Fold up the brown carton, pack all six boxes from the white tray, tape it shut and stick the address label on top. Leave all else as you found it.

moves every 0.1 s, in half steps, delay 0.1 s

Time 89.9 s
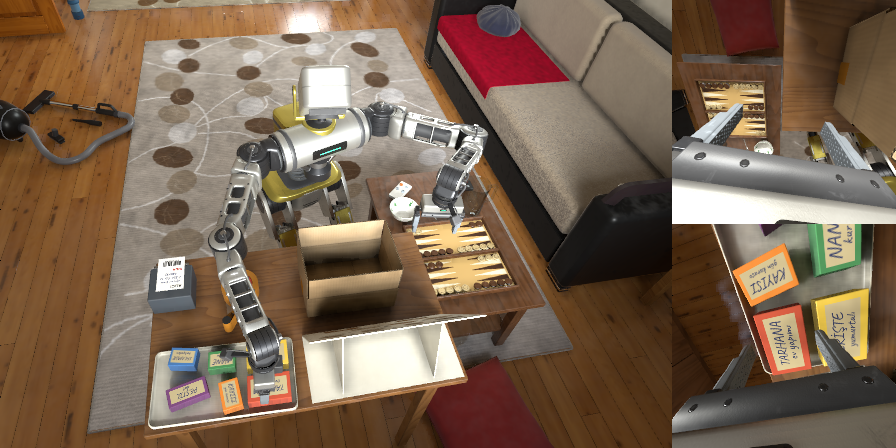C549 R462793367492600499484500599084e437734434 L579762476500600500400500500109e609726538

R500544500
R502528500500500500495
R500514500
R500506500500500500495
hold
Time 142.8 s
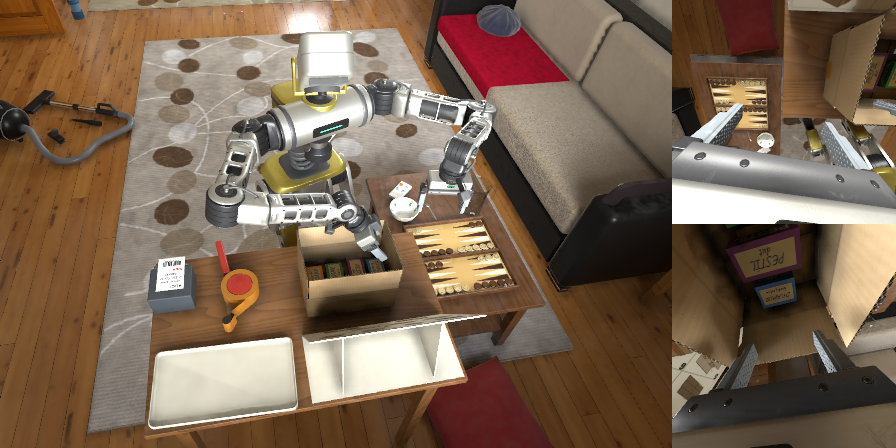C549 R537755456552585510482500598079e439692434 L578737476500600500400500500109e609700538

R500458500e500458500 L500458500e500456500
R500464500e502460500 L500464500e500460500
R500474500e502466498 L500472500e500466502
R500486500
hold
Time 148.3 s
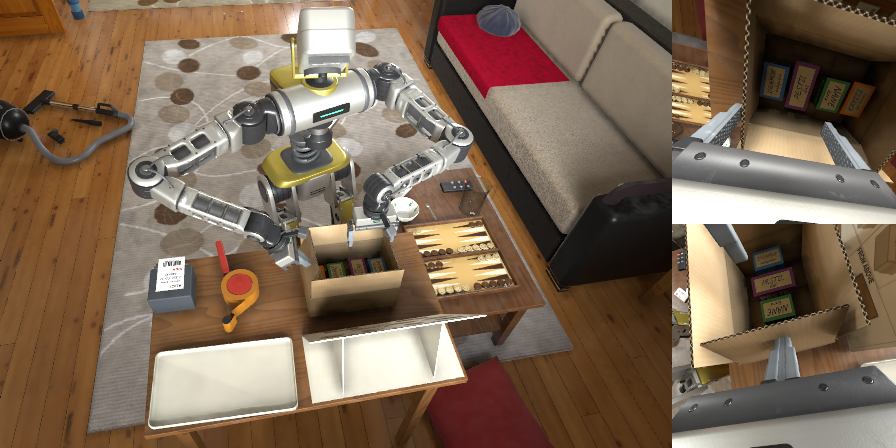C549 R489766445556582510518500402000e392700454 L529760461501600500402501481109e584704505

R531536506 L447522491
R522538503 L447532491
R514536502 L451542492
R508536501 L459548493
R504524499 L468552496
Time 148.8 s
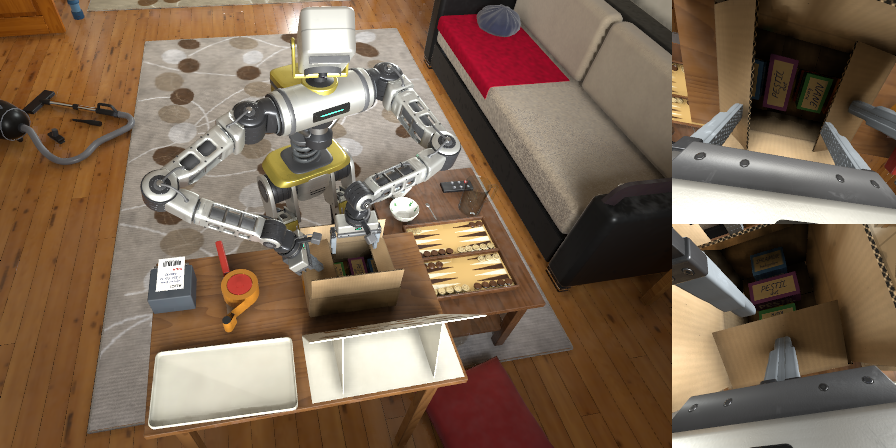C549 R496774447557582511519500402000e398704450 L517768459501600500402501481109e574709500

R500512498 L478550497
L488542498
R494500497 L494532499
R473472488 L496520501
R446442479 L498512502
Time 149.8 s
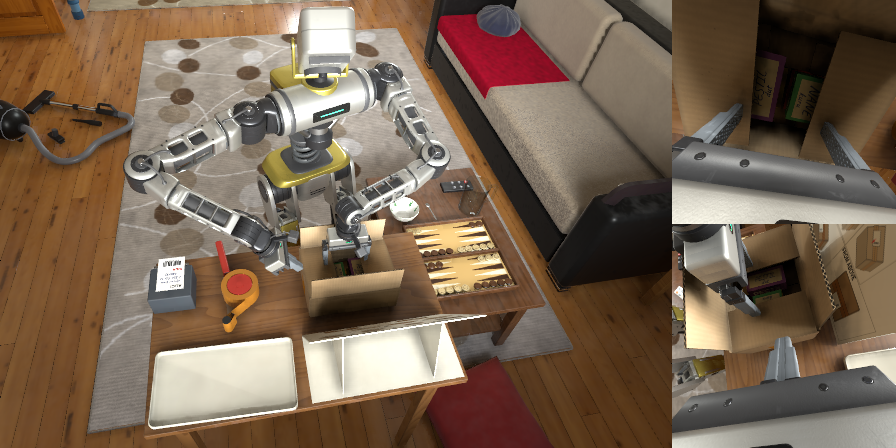C549 R476758433557581511518500402000e384696462 L513778458500600500402500481109e571714500

R500480409504500488500
R522490410504500486500
R529498419502500488500e542508455
R523500447501500492500e532504468
R512500473501502496500e516498484
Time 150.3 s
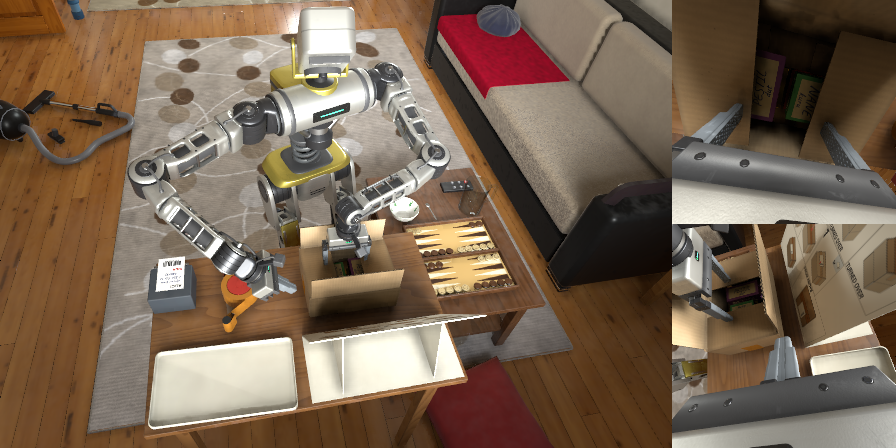C549 R480755413565575513519500402000e393698453 L513778458500600500402500481109e571714500

R503500490500502498500e504502497
Re500502500
hold
hold
R531510510
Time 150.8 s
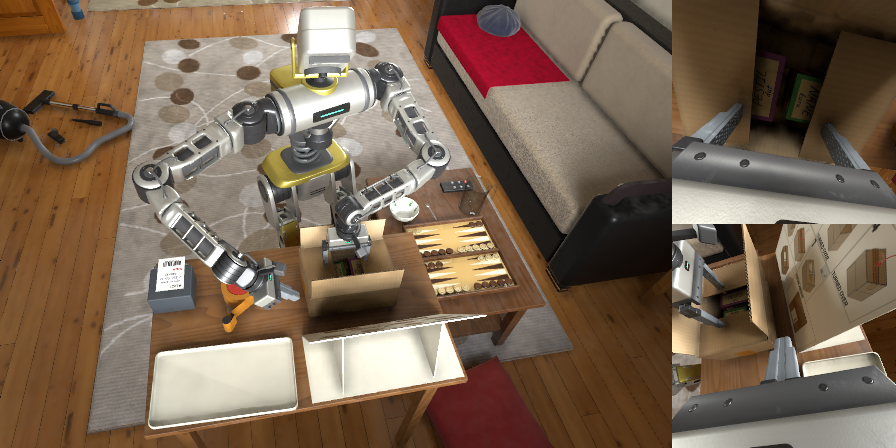C549 R481755411566574512518500402000e394698453 L513778458500600500402500481109e571714500

R564518518
R578520524
R571516525
R560512536
R546510546
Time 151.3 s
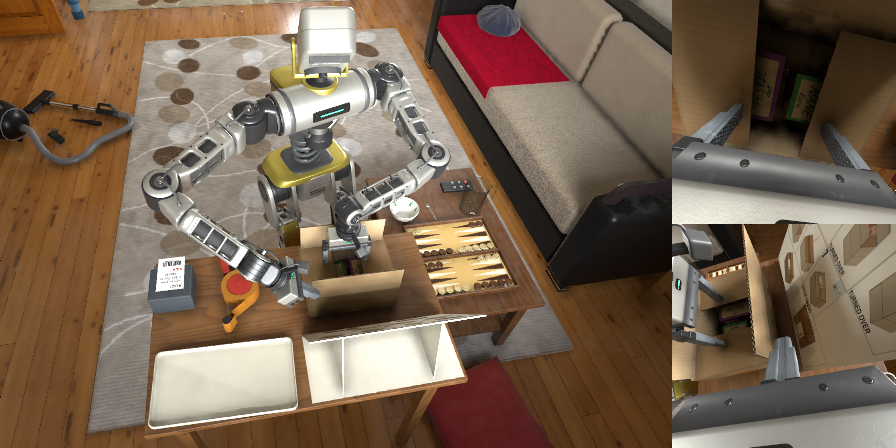C549 R497759417566574512518500402000e402700446 L513778458500600500402500481109e571714500

R521508553
R499508554
R489514551
R490522547500498500500
R492532543
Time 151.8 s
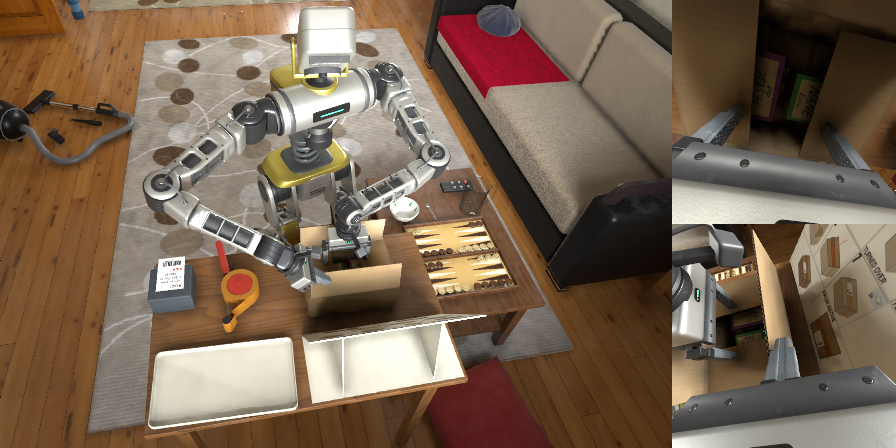C549 R500761429566574511518499402000e399700449 L513778458500600500402500482109e571714500

R493540539
R494546531
R495550524e504506497
R496550514
R497546506
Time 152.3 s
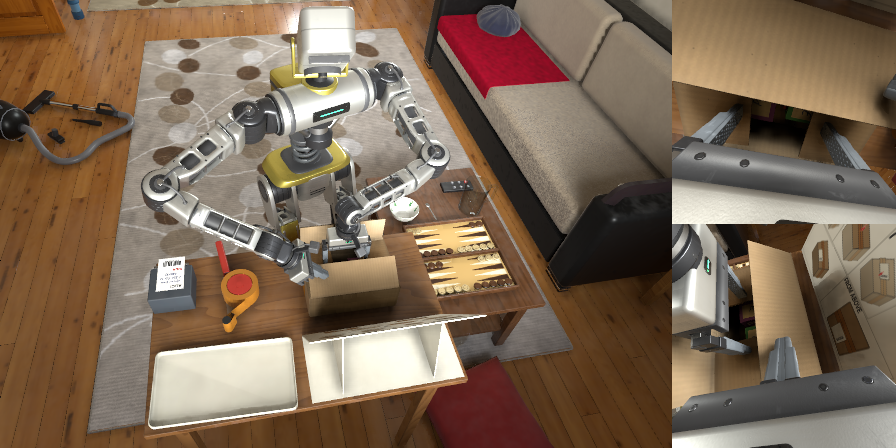C549 R499770438566574512519500402000e399702449 L513778458500600500402500482109e571714500

R498536500
R499526496
hold
R499510494
hold
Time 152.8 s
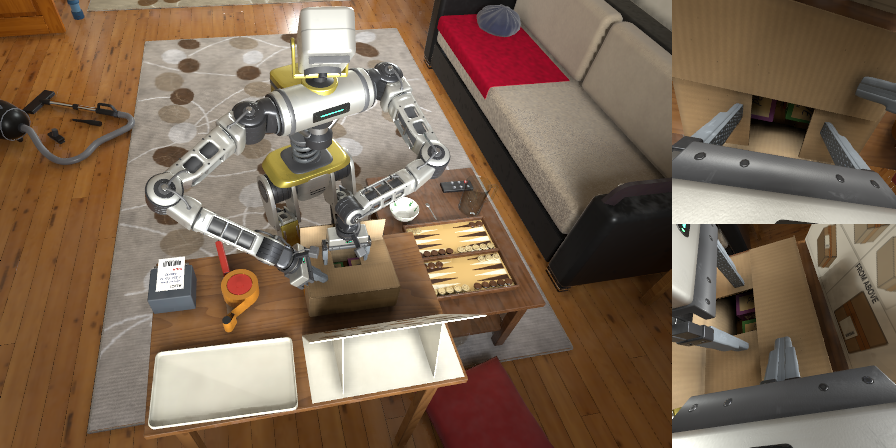C549 R499775439566574513519500402000e399704448 L513778458500600500402500482109e571714500

hold
L498460500500502502500
L496414501496508501489e517452496
L494392501484522502500e526438499
L490394503475534505482e529446506
L483404508471540506500e529452510
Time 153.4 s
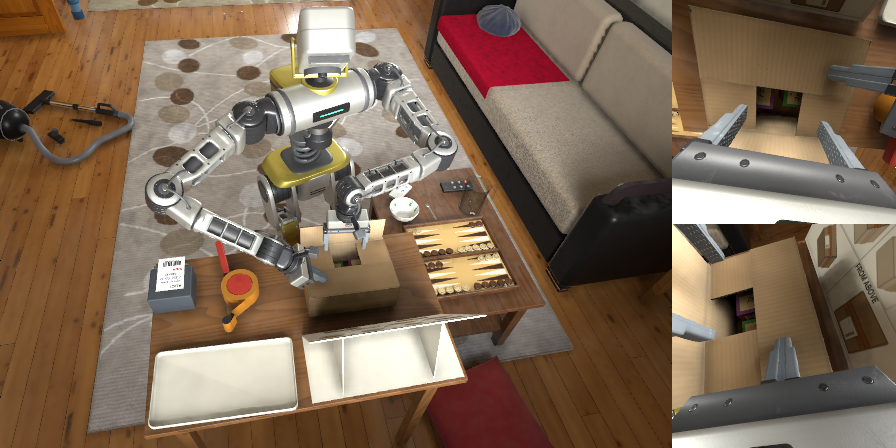C549 R499775439566574513519500402000e400704448 L511755459496599486400496501089e576703500

L474420517469544504495
L459454535467546504500
L445486547467546506496
L441510551469544506500
L448526546473540505500
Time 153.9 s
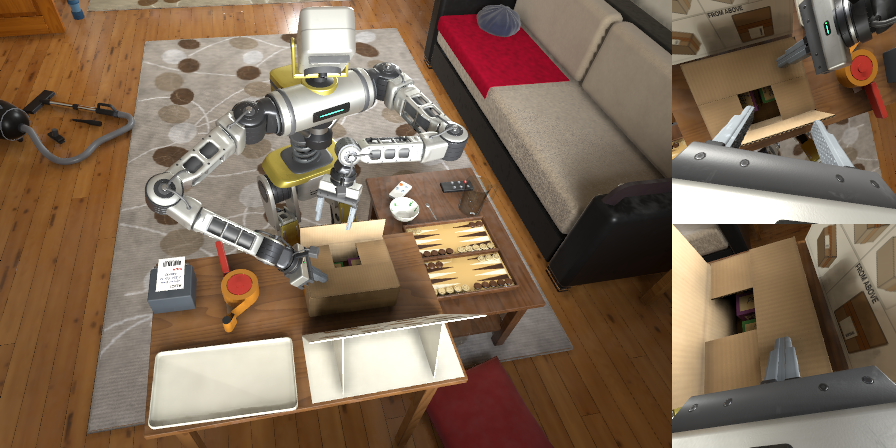C549 R499775439566574513519500402000e400704448 L498748470481590461409499542080e580700502

L468554528485524504500
L489572505496508501500
L503556478
L509526461500500502500
L510510451496500503500
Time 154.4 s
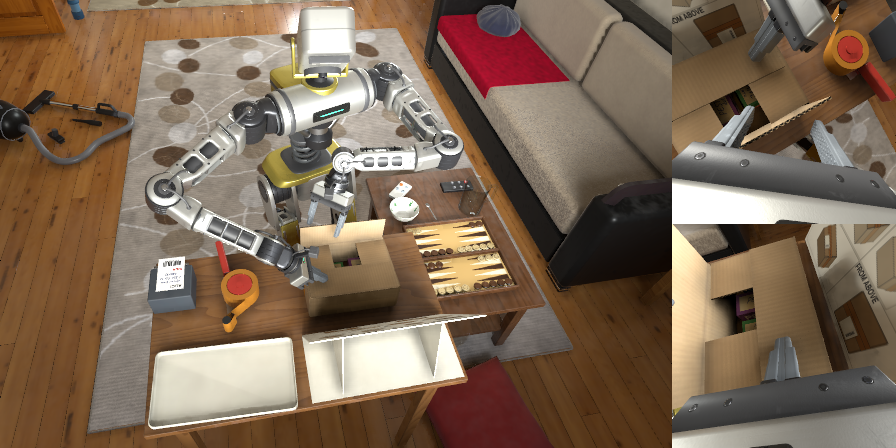C549 R499775439566574513519500402000e400704448 L496760468477588459413500549080e580708503

L511506449489500507500
L511512447485500508500e513510512
L513520443483498508500e513512512
L513528445483498508500e510528515
L512536451483498508500e508536517
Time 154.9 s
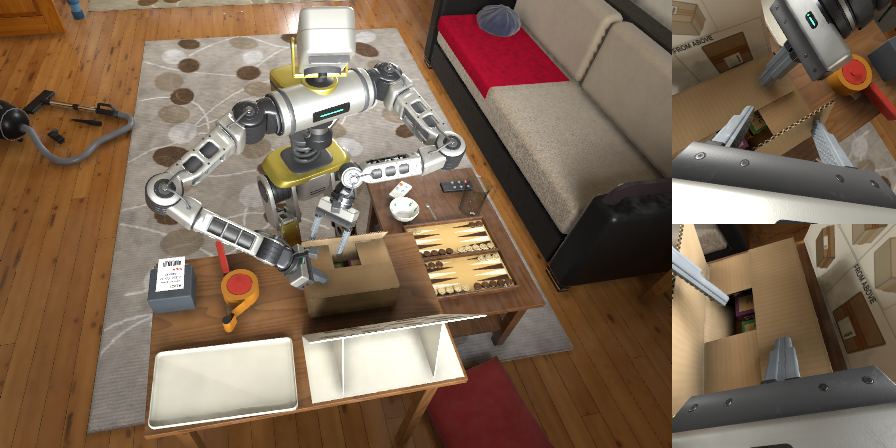C549 R499775438566574512519499402000e400704448 L498764455469580449414499550080e583712507

L511540461483496508500
L510544471483496508500
L507544479485498506500
L506542487489498505500
L505536493494498501500
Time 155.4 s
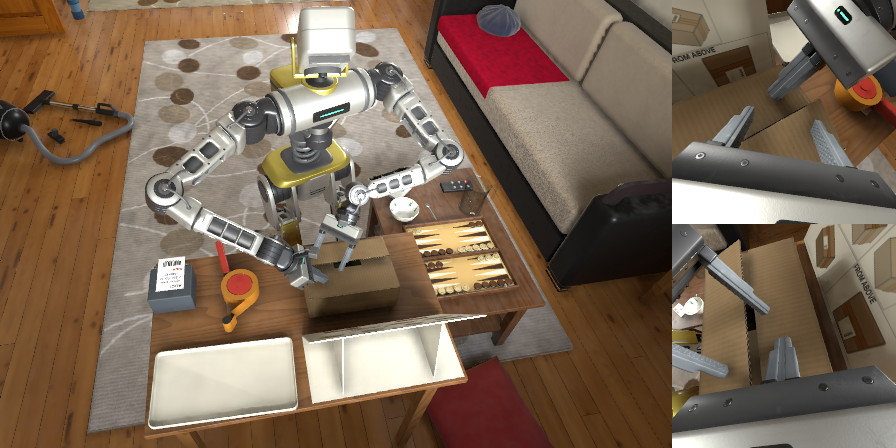C549 R499775438566574512519499402000e400704448 L499773449463569438413499550080e584723513

L502532496496498499500
L502522496
hold
hold
R469480490504506497514
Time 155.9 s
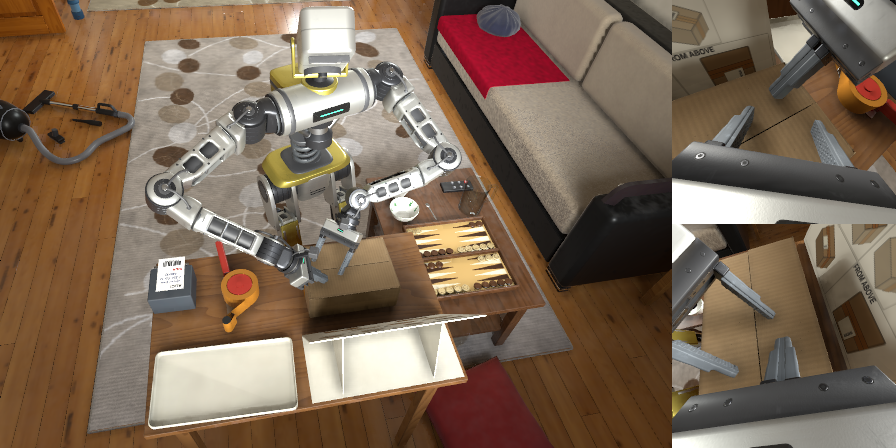C549 R499775438566574512519499402000e400704448 L499775448463567435413500550080e584726514

R438454482507514489522
R417458475509528481500
R411486472507540477516
R417510475502550482500
R429522487497552492513
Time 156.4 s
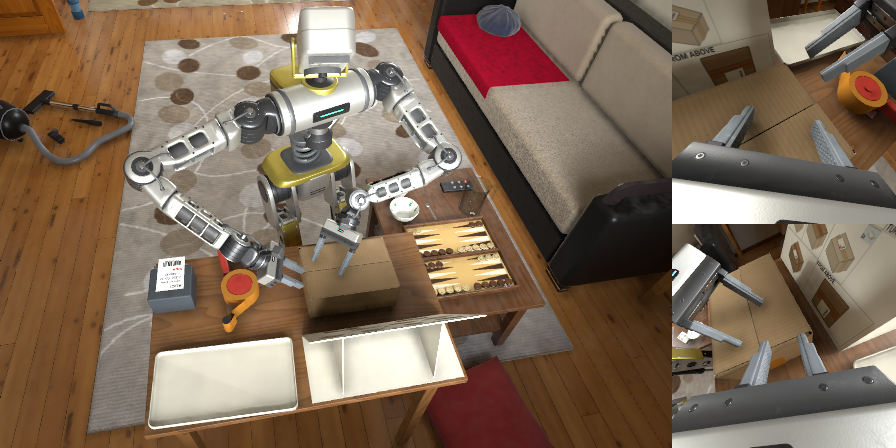C549 R478769433578562494489504401038e382697466 L499775448463567435413500550080e584726514

R449522502494542497500
R466518510494530501500
R476516513494524501500
R476514513494522501500
R469516518494526501509e498486504 Le496504499
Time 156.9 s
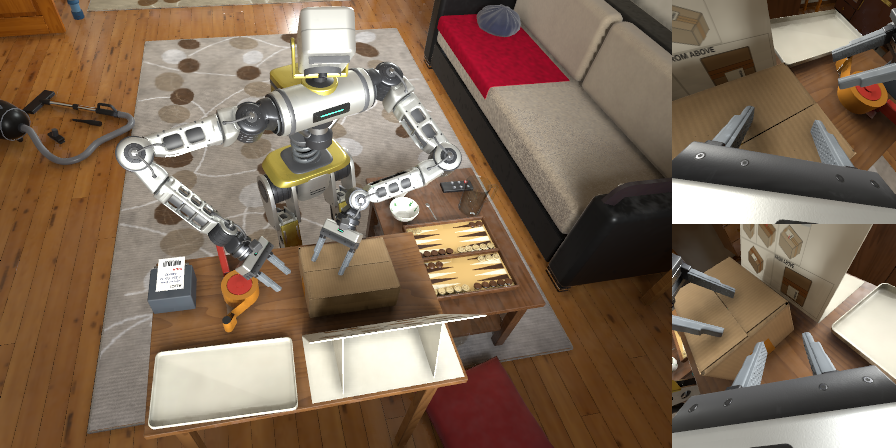C549 R469774435573561468461498408051e378693472 L499775448463567435413500550080e584726514

R451526538492538501500
R430532559488548500500
R416530572486550500500
R411528577488548498500
R408526575493544495500
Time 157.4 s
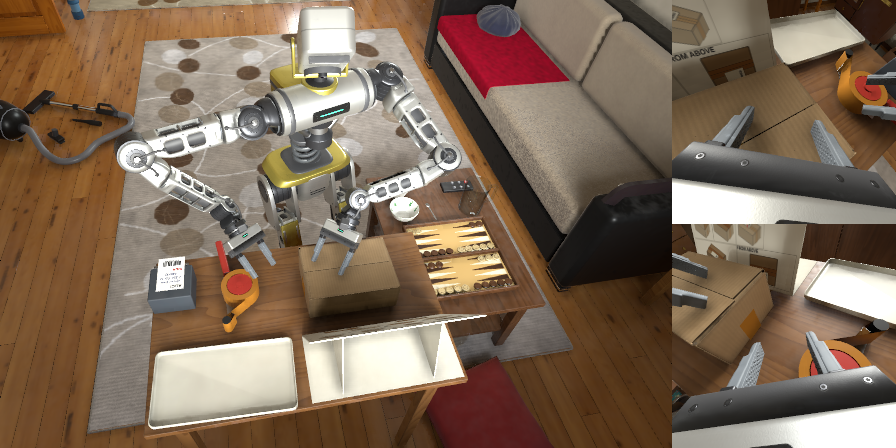C549 R447782454550555433425490435060e378694472 L499775448463567435413500550080e584726514

R404526572495538493500 L504518502
R400528570497534492500
R397528567499530490500
R393528563504528488500
R405524552504524488500e498534512
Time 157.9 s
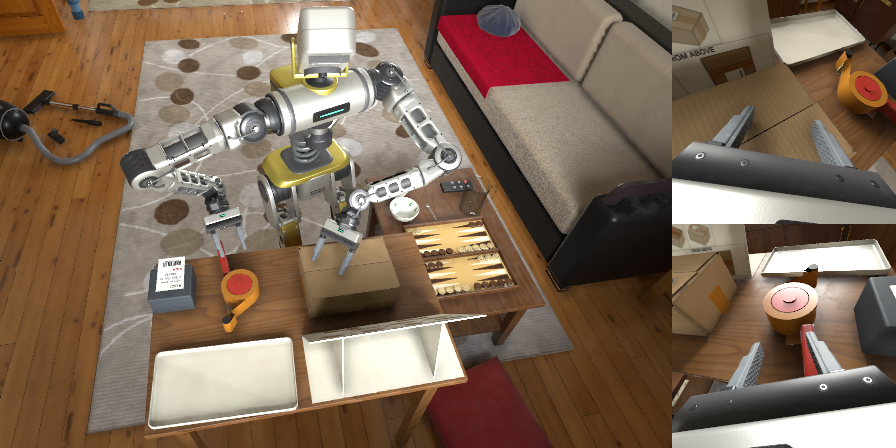C549 R420788472534552421409498459060e380706471 L499775448463567435413500550080e584726514

R446514529503514494500
hold
hold
R501502496
R503510490
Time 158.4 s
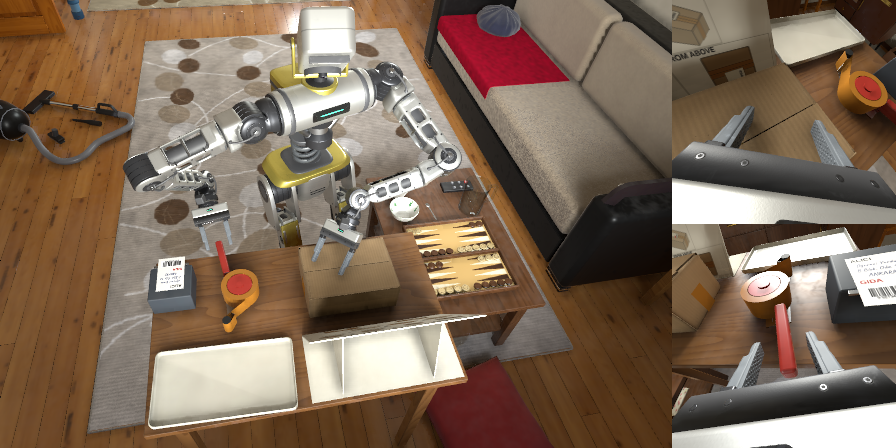C549 R415790475532552420407500463060e380709472 L499775448463567435413500550080e584726514

R510534469
R518552452
R520546452
R515530464500500500460
R507516481500500500460
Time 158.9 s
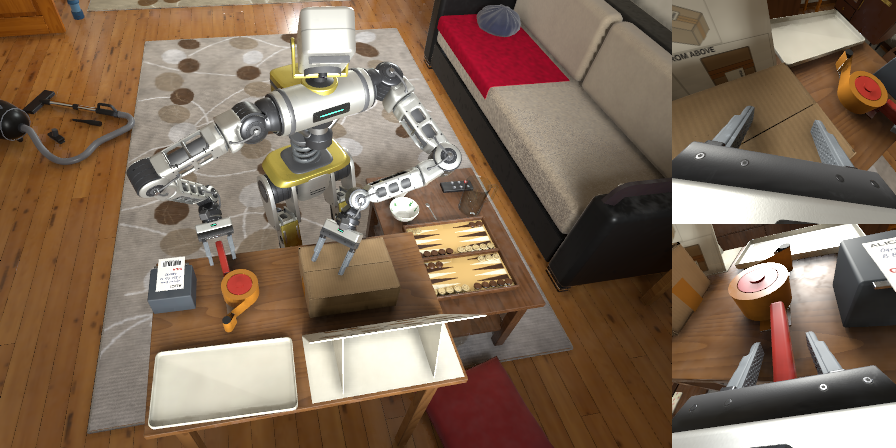C549 R419799465532551420407500463052e382713471 L499775448463567435413500550080e584726514

R501506492500500500460
R500502498500502500490
R500502498500502500490
R500502498500500500490
R500490498
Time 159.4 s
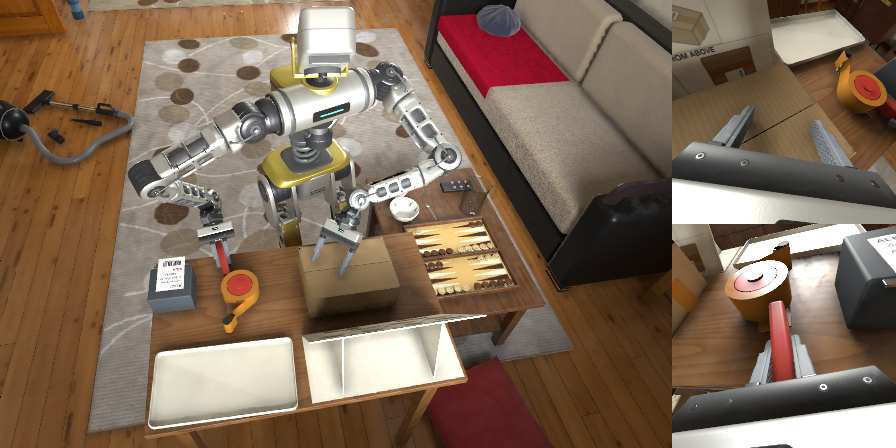C549 R419800464531551420407500464022e382713471 L499775448463566435413500550080e584726514

R501456494500502500500
R505428474498510504500
R517434434493528509500
R527456399492542515500
R535468386494548515500
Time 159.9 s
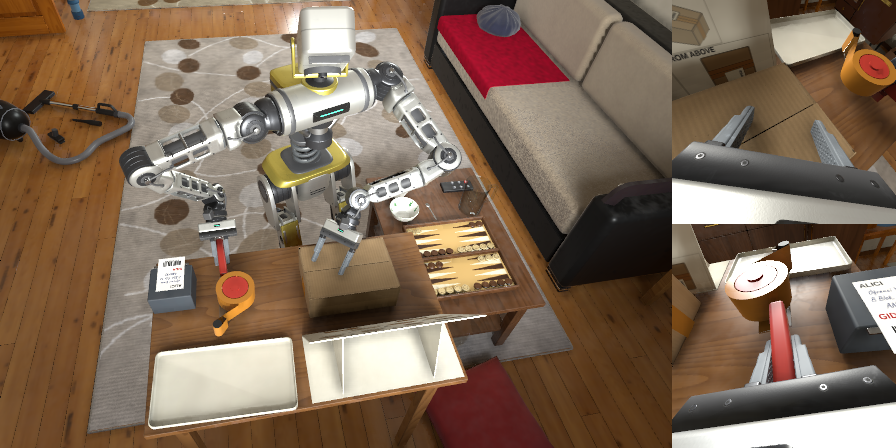C549 R422787452510554416402492483022e380702470 L499775448463567435413500550080e584726514

R539466388496548512500
R546460395501546506500
R553448404508544501500
R561436417515536494500e533512462
R567424434520528484500e531496464
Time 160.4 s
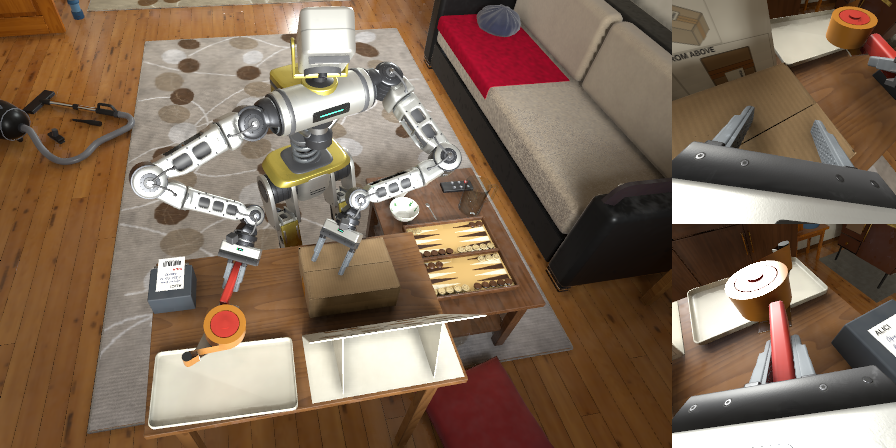C549 R437774424472565430404486526022e387707462 L499775448463567435413500550080e584726514

R572414455525520477500
R578410476530510474500
R581406494534502470500
R582404509537494466500
R584404521537488466500
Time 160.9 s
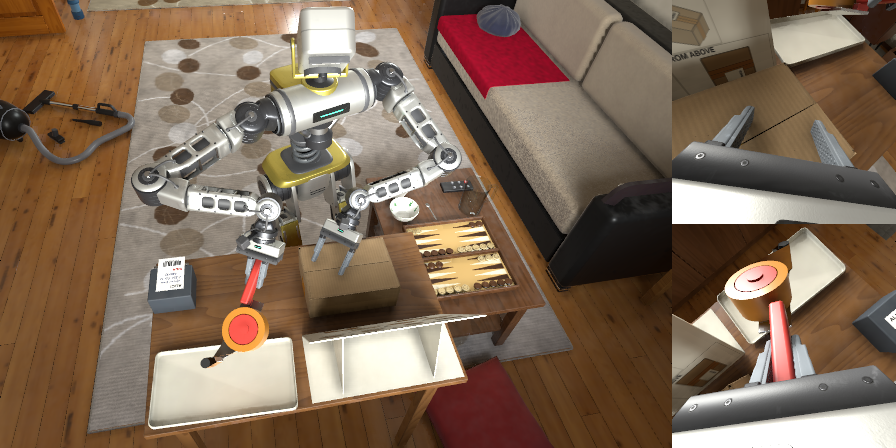C549 R458749421491591460404503528022e391702455 L499775448463566435413500550080e584726514

R587406531538484469500
R590410538538480471500
R593414542538478471500e550492460
R595418549538476473500e560492457
R598422551537474477500e577496453
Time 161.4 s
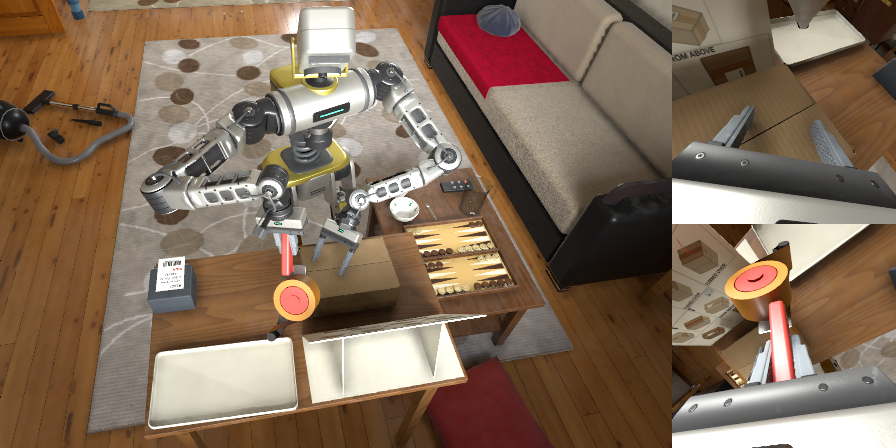C549 R480727432519598496403519515022e404700445 L499775448463567435413500550080e584726514

R602430554537472481500e589500453
R606438554535472482500e598498458
R608448554530474488500
R610460555527474491500e610490474
R612474551525474497500e613476482
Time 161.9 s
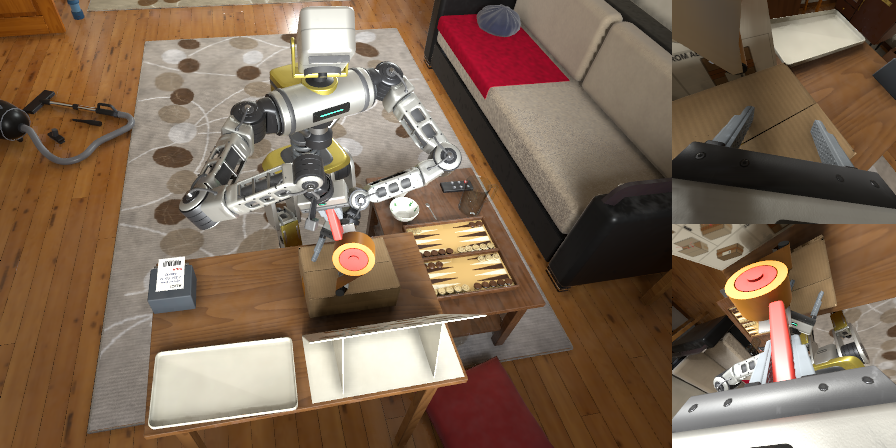C549 R512711449526589537404529496022e432699434 L499775448463567435413500550080e584726514

R615484545522478501500e616478493
R618496541518482504500e628484505
R618506537513484508500
R615520533509486511500
R611534529504490513500
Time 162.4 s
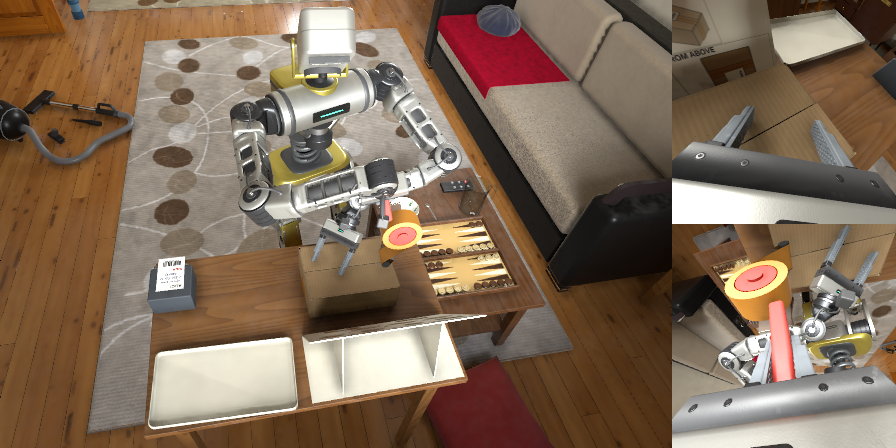C549 R540712459512585552404523484022e468694437 L499775448463566435413500550080e584726514

R602548521502494514500
R583560515500496514500
R542570505499498508500
R508568497
R495546493
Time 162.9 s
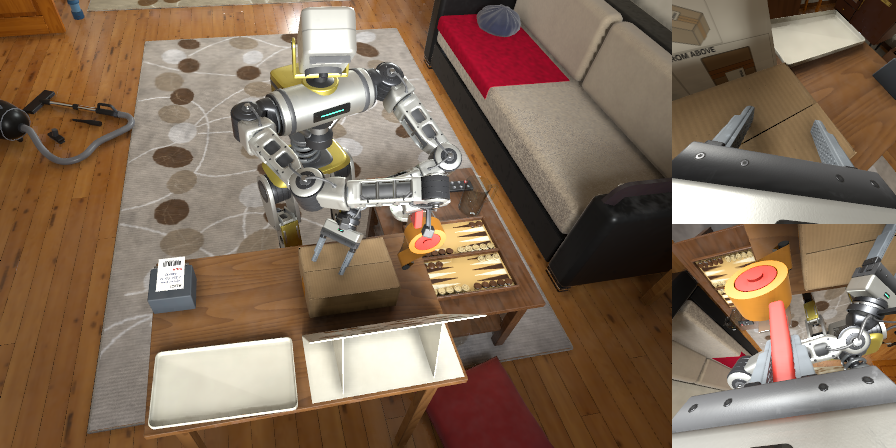C549 R556729463501585553403513481022e487697447 L499775448463567435413500550080e584726514

R497522496
hold
hold
hold
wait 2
R501498496
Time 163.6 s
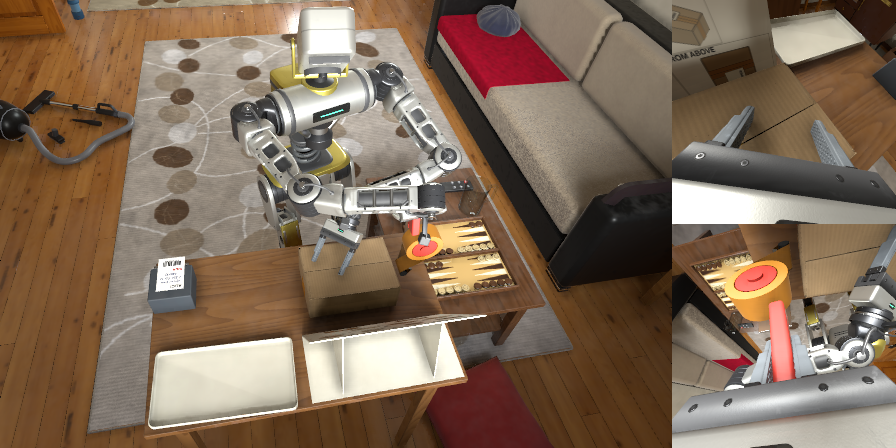C549 R556730463501585552403513481022e486699447 L499775448463567435413500550080e584726514

hold
hold
R480506495502500500500
R463512493504498502500e464512479
R459510491e465506477
